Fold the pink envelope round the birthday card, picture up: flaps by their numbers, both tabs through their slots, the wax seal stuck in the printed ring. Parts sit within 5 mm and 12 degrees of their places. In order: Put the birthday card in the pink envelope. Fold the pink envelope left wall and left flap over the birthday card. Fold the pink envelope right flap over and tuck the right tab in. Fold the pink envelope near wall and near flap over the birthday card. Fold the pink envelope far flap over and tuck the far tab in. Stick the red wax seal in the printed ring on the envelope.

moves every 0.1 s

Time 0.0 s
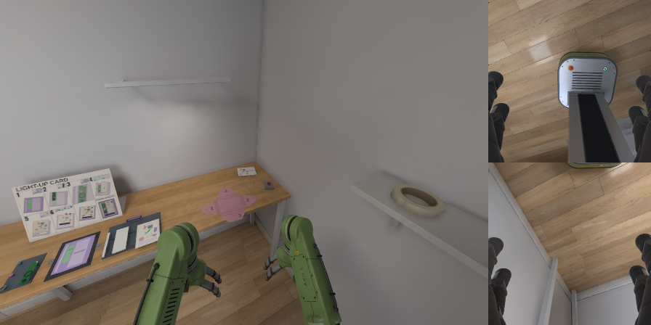C532 R539672328500600500400500496126t518426647i518574647m482574647r482426647e547627253 L460657309500600500600500504126t518574647i518426647m482426647r482574647e449622238 E498532

R500499499 L500499499
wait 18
B502500500
B506499502
B511499503
B517498505
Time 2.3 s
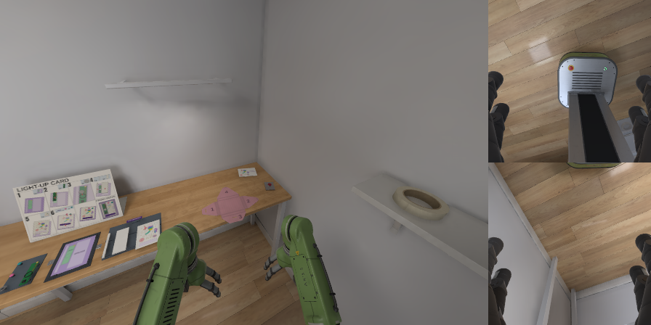C532 R539671328500600500400500496126t518426647i518574647m482574647r482426647e547627254 L460657309500600501600500504126t518574647i518426647m482426647r482574647e449622238 E498532

L500501502 B523498506
B529497508
B534496509
B539496511
B543496512
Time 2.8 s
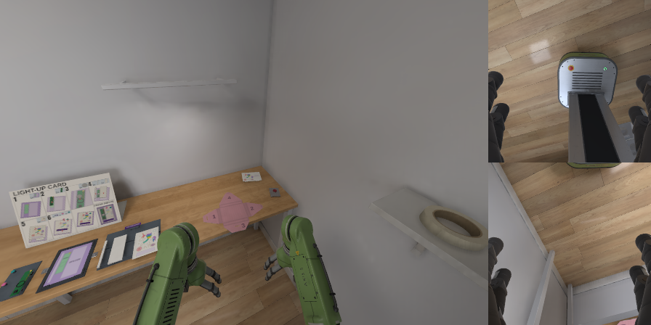C532 R539672328500600500400500496126t518426647i518574647m482574647r482426647e546627251 L460657309500600500600500504126t518574647i518426647m482426647r482574647e449622236 E498532

B547495513
B551495514
B554495515
B557495516
B559494516
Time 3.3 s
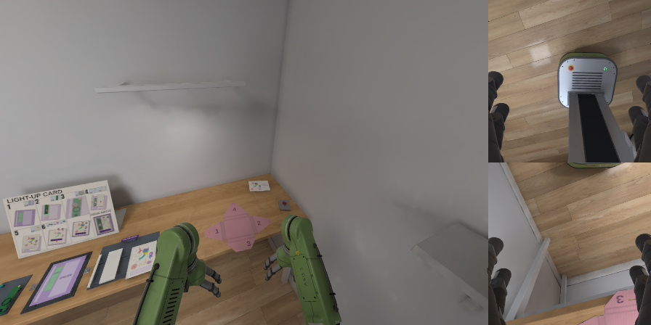C532 R539672328500600500400500496126t518426647i518574647m482574647r482426647e546627250 L460657309500600500600500504126t518574647i518426647m482426647r482574647e449622235 E498532

B562494517
B563494517
B563494517
B563494517
B563494518
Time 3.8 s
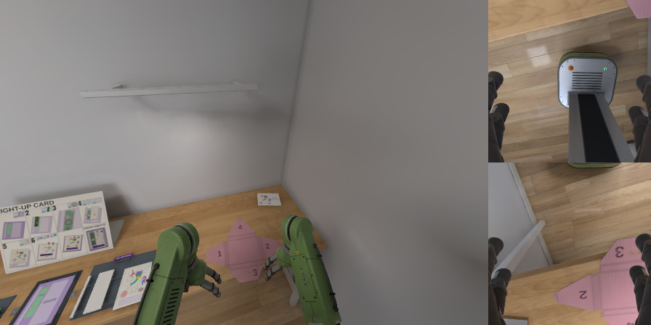C532 R539672328500600500400500496126t518426647i518574647m482574647r482426647e546627249 L460657309500600500600500504126t518574647i518426647m482426647r482574647e449622234 E498532

B562494517
B560494517
B558494516
B556494516
B553495514
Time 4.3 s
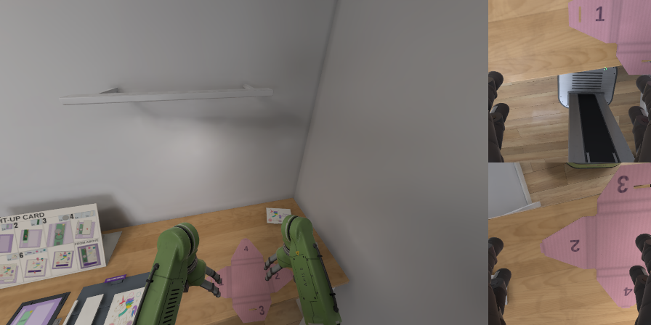C532 R539672327500600500400500496126t518426647i518574647m482574647r482426647e546627249 L460657309500600500600500504126t518574647i518426647m482426647r482574647e449622234 E498532

B550495513
B546496512
B541496512
B536496511
B531497509
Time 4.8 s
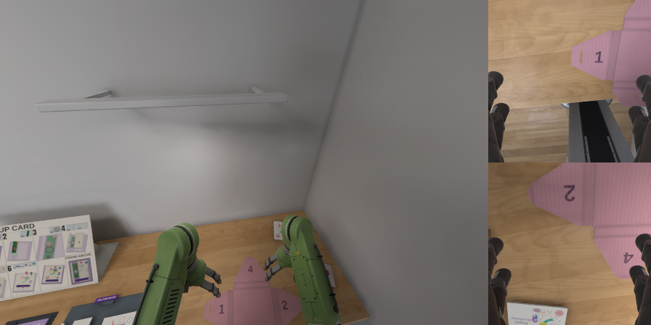C532 R539672327500600500400500496126t518426647i518574647m482574647r482426647e547627250 L460657308500600500600500504126t518574647i518426647m482426647r482574647e449622235 E498532

B527497507
B521498505
B515498504
B509499503
B504500501
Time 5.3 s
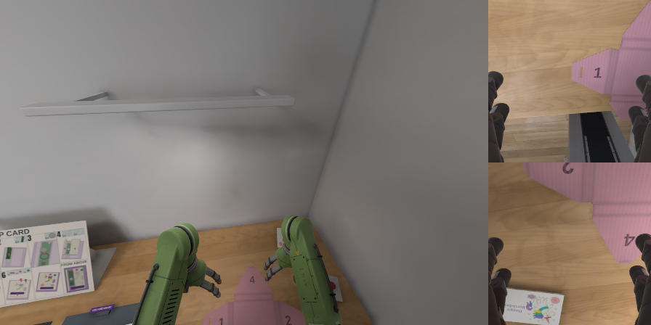C532 R539672327500600500400500496126t518426647i518574647m482574647r482426647e547627251 L460657308500600500600500504126t518574647i518426647m482426647r482574647e449622236 E498532

hold
hold
hold
hold
hold
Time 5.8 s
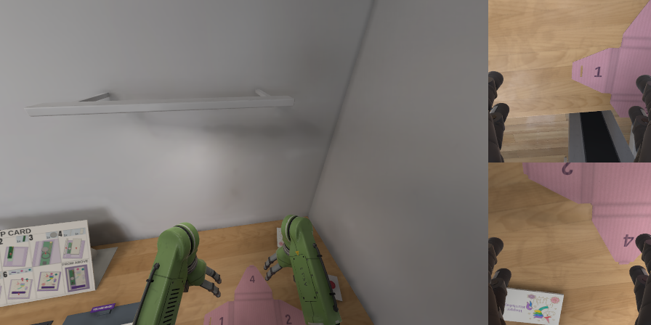C532 R539672328500600500400500496126t518426647i518574647m482574647r482426647e547627254 L460657309500600500600500504126t518574647i518426647m482426647r482574647e449622238 E498532

R500502500 L500502500
R500507499e500508500 L500507499e500508500
R500513498e500514500 L500513498e500514500
R500513498e500515500 L500513498e500514500
R500507499 L500507499
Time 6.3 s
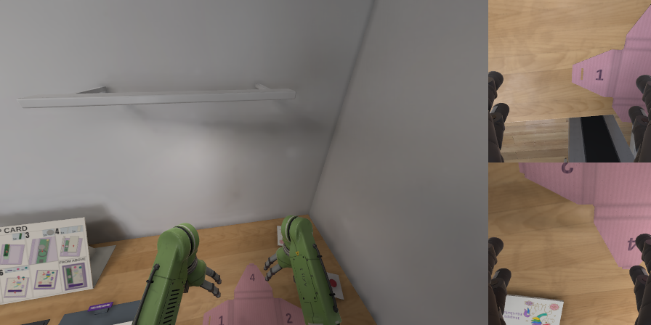C532 R539672328500600500400500496126t518426647i518574647m482574647r482426647e547627253 L460657309500600500600500504126t518574647i518426647m482426647r482574647e449622238 E498532

hold
R500500499
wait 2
E500504
E500524
E500552
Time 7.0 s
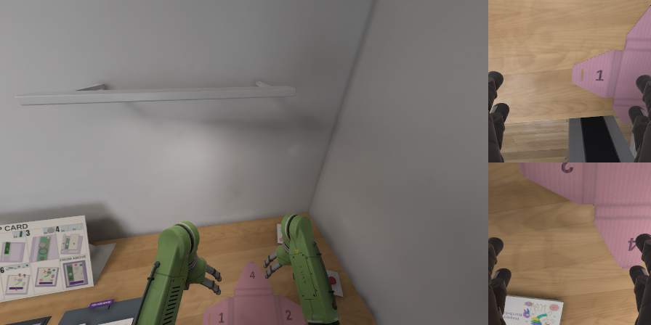C533 R539672328500600500400500496126t518426647i518574647m482574647r482426647e547627253 L460657309500600500600500504126t518574647i518426647m482426647r482574647e449622238 E498533

E500577
E500584
E500567
hold
hold
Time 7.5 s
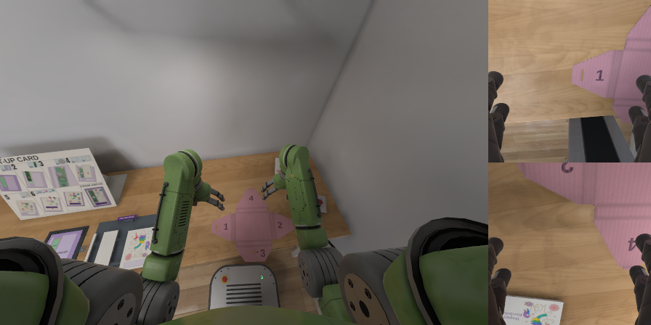C554 R539665331500600500400500496126t518426647i518574647m482574647r482426647e547620257 L459650312500600500600500504126t518574647i518426647m482426647r482574647e449615241 E498554

hold
hold
hold
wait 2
R510506516500487500500 L497510527500500499500t500494500i500506500m500506500r500494500
R520513532500474500500 L495520551t500489500i500511500m500511500r500489500
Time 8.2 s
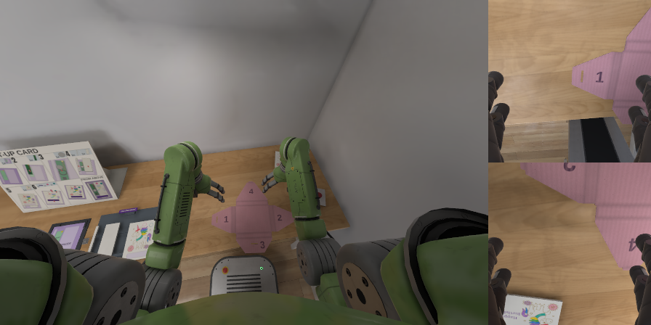C555 R540665335500600500401500489126t518426647i518574647m482574647r482426647e547619260 L459651317501600500600499504126t518572647i518428647m482428647r482572647e449616247 E498555

R525516542500469500500 L494523549500500498500t500489500i500512500m500512500r500488500e503512542
R525515543500468500500 L495524530t500491500i500511500m500511500r500489500e500508519
R525511541501467500500 L496524512501500498500t500494500i500511500m500511500r500489500e499508503
R526506538502467500500 L497522499502500498500t500495500i500511500m500511500r500489500
R526503538502467500500 L496521489502500498500t500495500i500511500m500511500r500489500
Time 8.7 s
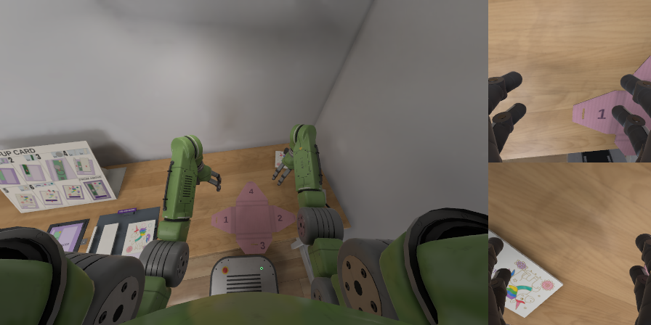C555 R554671355500600499424499435126t518426647i518574647m482574647r482426647e549615278 L457662330504600499600496504095t518558647i518446647m482446647r482554647e450620255 E498555

R526502540501466500500 L495521484501500497500t500493500i500511498m500511498r500489498
R526502543501466500500 L492520484500500496500t500492500i500511493m500511493r500489493
R526502544502466500500 L490517485500500495500t500491500i500512488m500512488r500488488
R526502543502467500500 L486514483500500493500t500491497i500512486m500512486r500488486
R524502539502469499500 L485510481500500492500t500491493i500511490m500511490r500489490
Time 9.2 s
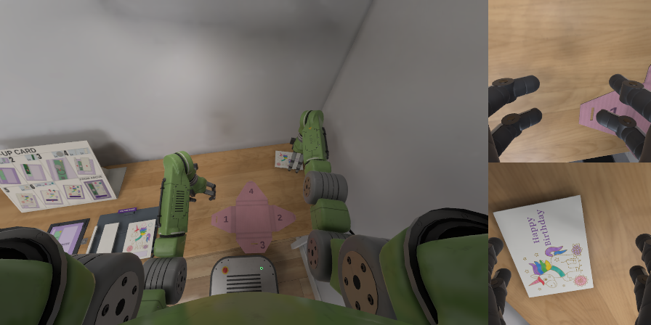C555 R567673378499600499476498403126t518426647i518574647m482574647r482426647e556606303 L452672322513599500599487504063t518545646i518466635m482466635r482534635e449625246 E498555

R515499524502480499500 L490504487501500495500t500491490i500510495m500510495r500490495
L496501494t500490488i500508499m500508499r500491499
L499500497t500489490r500495500
Lt500491494i500503500m500503500r500497500
R500500499500500500500 Lt500492498
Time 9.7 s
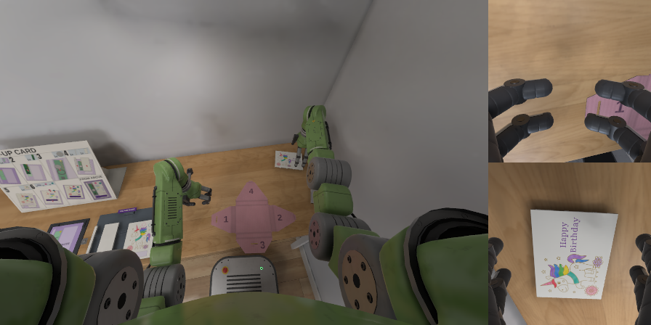C555 R571673385500600500494500400126t518426647i518574647m482574647r482426647e558602309 L450674319517599501598483504035t518528631i518477631m482477631r482523631e449626243 E498555

Lt500500499i500504499m500504499r500496499
R500502500e500505501 L500502500t500498500i500501500m500501500r500499500
R500506499e500511500 L500507499t500498499i500504499m500504499r500496499
R499511498e500514500 L500511498t500492498i500509496m500509496r500491496
R499510499e500511501 L500510499t500498500i500501500m500501500r500499500
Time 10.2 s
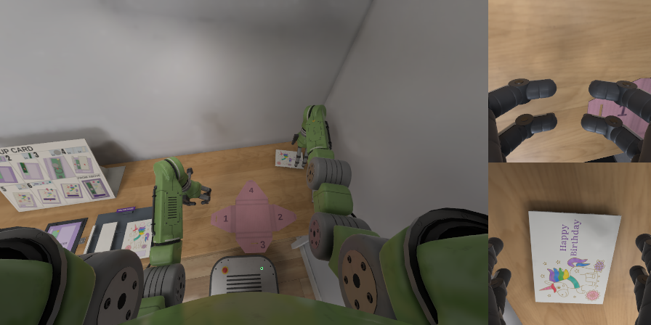C555 R571673385500600500494500400126t518426647i518574647m482574647r482426647e558602309 L450673319517599501598483504025t518523630i518482629m482482629r482518629e449626243 E498555

Re500506501 L500506499t500499501i500496501m500496501r500504501e500502502
hold
Li500496501m500496501r500504501
hold
L499499499
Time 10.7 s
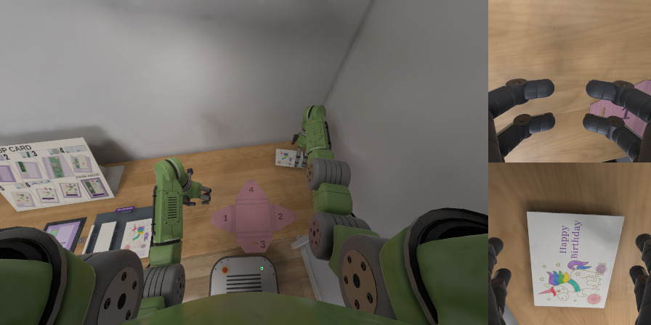C555 R571673385500600500494500400126t518426647i518574647m482574647r482426647e558603309 L450674319517599501598483504027t518522631i518478630m482478630r482521630e449625243 E498555

R501501498
R506508496500504500500
R510516493500507500500
R507519494500506500500
R503517497
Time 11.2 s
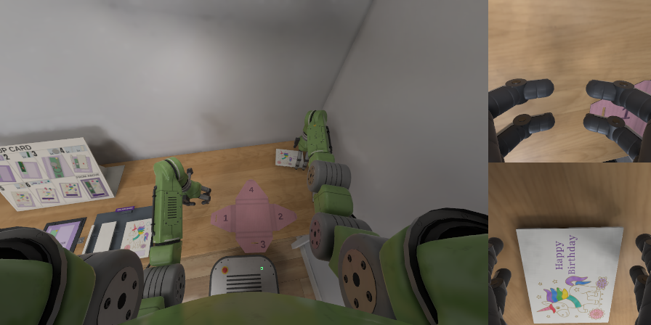C555 R574679383500600499487499401126t518426647i518574647m482574647r482426647e560606308 L450674319517599501598483504028t518522631i518478630m482478630r482522630e449625243 E498555

R501510499
hold
hold
hold
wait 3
R499498498
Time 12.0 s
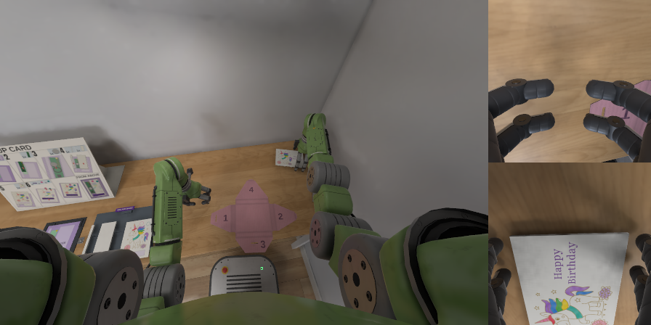C555 R574682383500600500486499401126t518426647i518574647m482574647r482426647e560607308 L450674319517599501598483504028t518522631i518478630m482478630r482522630e449625243 E498555

hold
hold
hold
Rt500505500i500495500m500495500r500505500
Rt500511500i500489500m500489500r500511500
Ri500493500m500493500r500507500
